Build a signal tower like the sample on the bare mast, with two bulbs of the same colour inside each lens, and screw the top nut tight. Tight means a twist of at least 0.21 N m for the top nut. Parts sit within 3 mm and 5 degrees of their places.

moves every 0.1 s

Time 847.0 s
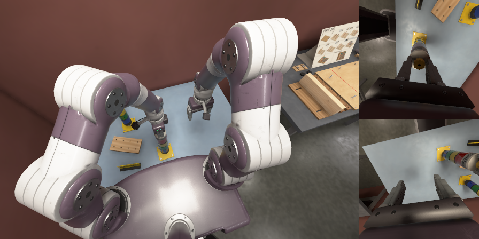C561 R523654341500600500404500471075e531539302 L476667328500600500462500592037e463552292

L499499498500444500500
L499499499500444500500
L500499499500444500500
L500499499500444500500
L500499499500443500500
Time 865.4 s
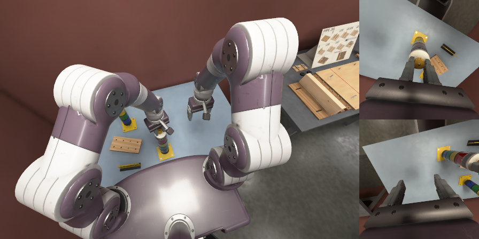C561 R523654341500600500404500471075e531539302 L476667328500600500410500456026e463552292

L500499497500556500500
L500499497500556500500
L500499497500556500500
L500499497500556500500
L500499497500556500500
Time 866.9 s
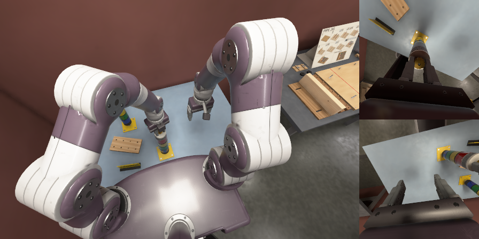C561 R523654341500600500404500471075e531539302 L476667328500600500588500548026e463552292

L500499499500556500500
L500499499500544500500
L500499499500522500500
hold
hold
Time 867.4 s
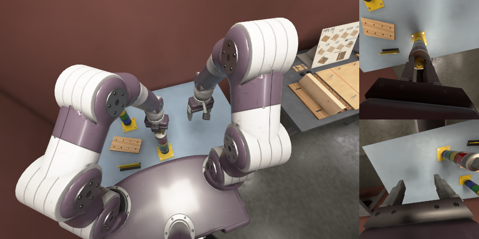C561 R523654341500600500404500471075e531539302 L476667328500600500599500489026e463552292

L500499499500500500511
hold
hold
hold
L499499498500496499500
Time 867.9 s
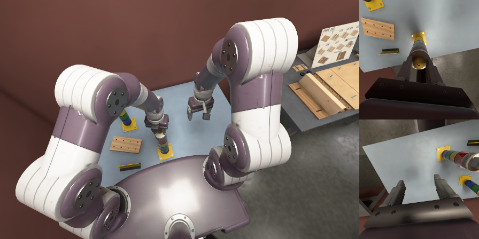C561 R523654341500600500404500471075e531539302 L476667328500600500599500489037e463552292

L499499498500479499500
L500499499500459500500
L500499499500449501500
L500499499500448500500
L500499499500448500500
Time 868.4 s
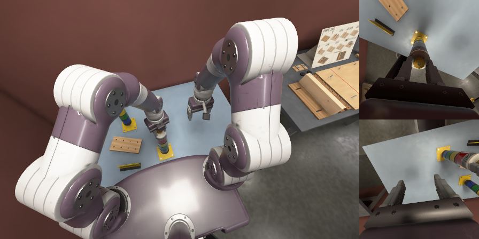C561 R523654341500600500404500471075e531539302 L476667328500600500578500562037e463552292

L499499499500447500500
L499499498500447500500
L500500498500448500500
L500500499500448500500
L500499499500448500500
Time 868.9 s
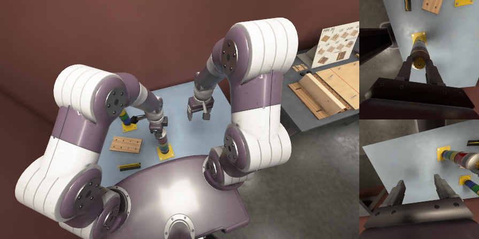C561 R523654341500600500404500471075e531539302 L476667328500600500493500600037e463552292

L500499499500448500500
L500499499500448500500
L499499499500447500500
L499499498499447500500
L500499498499448500500
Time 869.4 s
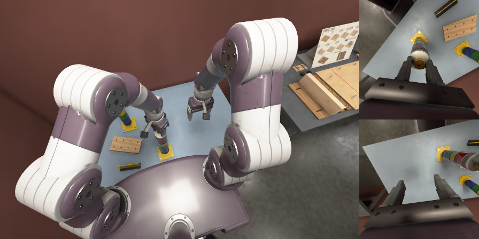C561 R523654341500600500404500471075e531539302 L476667328500600500414500551037e463552292

L500500499500448500500
L500500499500448500500
L499499499500447500500
L499499499500447500500
L500499498500448500500
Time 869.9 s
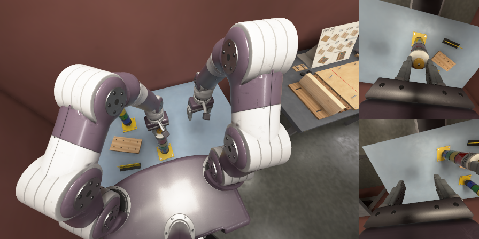C561 R523654341500600500404500471075e531539302 L476667328500600500409500458037e463552292

L500499498500448500500
L500499499500451500500
L499500499501469500500
L499500499501489500500
hold
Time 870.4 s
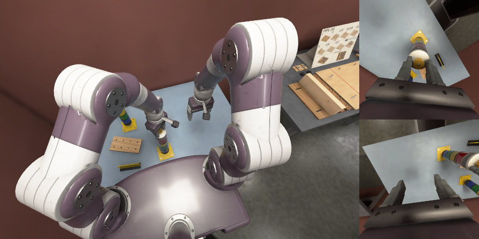C561 R523654341500600500404500471075e531539302 L476667328500600500446500416037e463552292

L500499499500500500463
hold
hold
hold
L500499498500504500500
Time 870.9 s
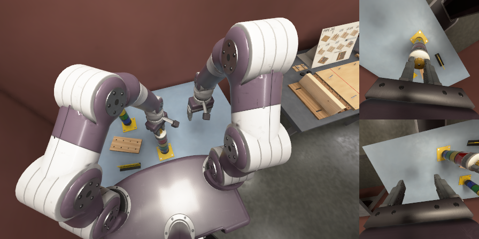C561 R523654341500600500404500471075e531539302 L476667328500600500445500416026e463552292

L500499498500522500500
L500499498500541500500
L500499498500550500500
L500499498500551500500
L500499498500552500500
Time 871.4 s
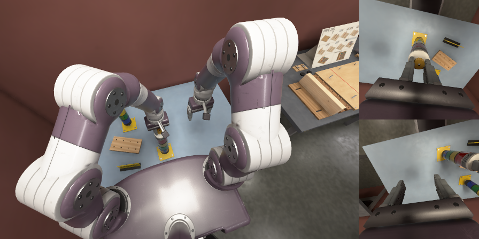C561 R523654341500600500404500471075e531539302 L476667328500600500402500479026e463552292

L500499498500552500500
L500499498500552500500
L500499498500552500500
L500499498500552500500
L500499498500552500500
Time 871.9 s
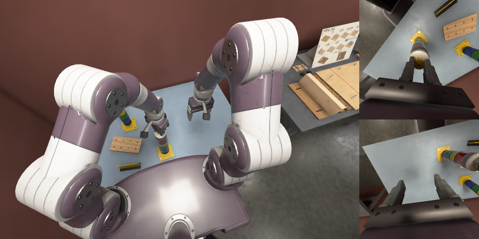C561 R523654341500600500404500471075e531539302 L476667328500600500426500567027e463552292

L500499498500552500500
L500499499500553500500
L501499499500553500500
L501499498500553500500
L500499498500553500500
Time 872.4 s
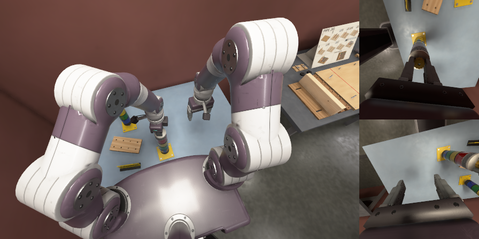C561 R523654341500600500404500471075e531539302 L476667328500600500513500599027e463552292

L499499498500553500500
L499499498500553500500
L499499498500550500500
L499499498500532500500
hold
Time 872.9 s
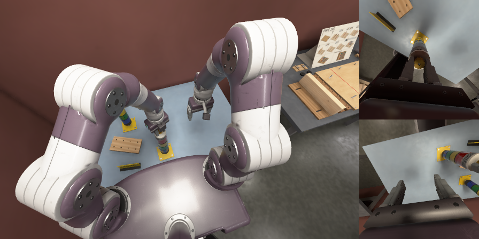C561 R523654341500600500404500471075e531539302 L476667328500600500577500564027e463552292

L500499498500503500500
hold
L500499498500505500500
L500499498500523500500
L499499499500542500500
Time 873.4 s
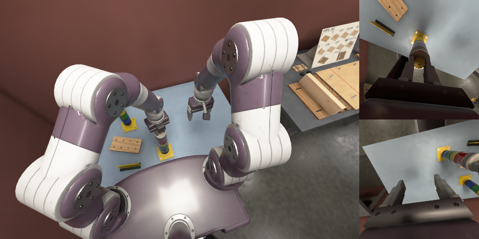C561 R523654341500600500404500471075e531539302 L476667328500600500589500545027e463552292

L499499499500551500500
L499499499500550499500
L500499499500533499500
L500499499500513500500
hold
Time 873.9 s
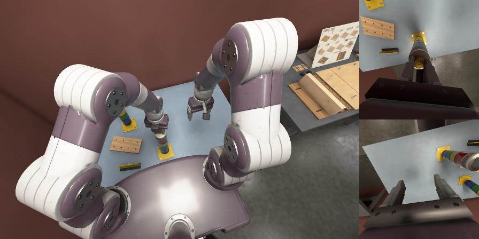C561 R523654341500600500404500471075e531539302 L476667328500600500599500490027e463552292

hold
hold
L500499499501499500514
hold
L500499498500500500500
hold
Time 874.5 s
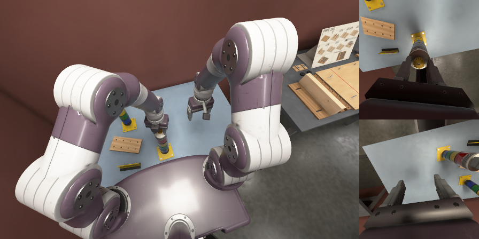C561 R523654341500600500404500471075e531539302 L476667328500600500599500490041e463552292

L499494499
L499483499
L498471494500500500520
L495464486
L493464481
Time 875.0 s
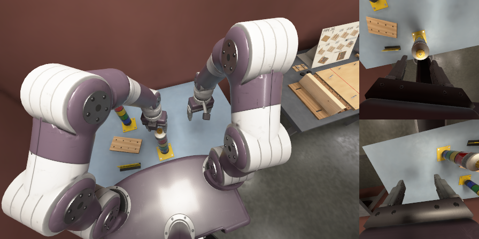C561 R523654341500600500404500471075e531539302 L475655325500600501599500490061e460545284

L493467480
L494474483
L496482488
L497490493
hold
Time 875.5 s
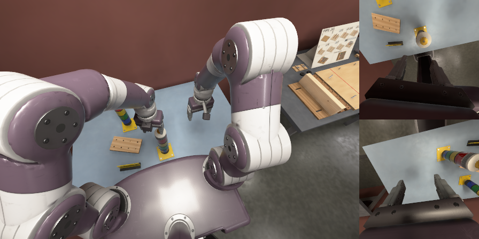C561 R523654341500600500404500471075e531539302 L473645319500600500599500490061e456538273

hold
hold
hold
hold
hold
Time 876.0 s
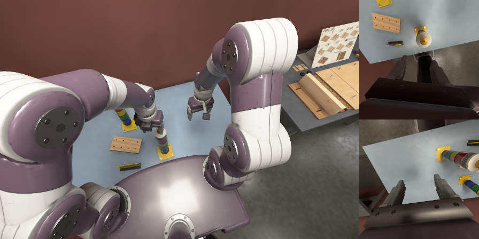C561 R523654341500600500404500471075e531539302 L473645319500600500599500490061e456538273

hold
hold
hold
hold
hold
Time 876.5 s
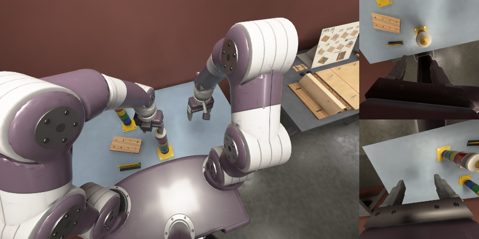C561 R523654341500600500404500471075e531539302 L473645319500600500599500490061e456538273

done
